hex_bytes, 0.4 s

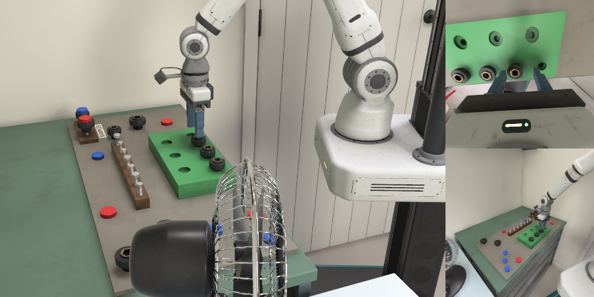R -67 560 1240, -1 100 0, -35 0 94, 58. Camera 658, 0 45 89, 100 -1 0

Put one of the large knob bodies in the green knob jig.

9B6BAD77B8058029176F4
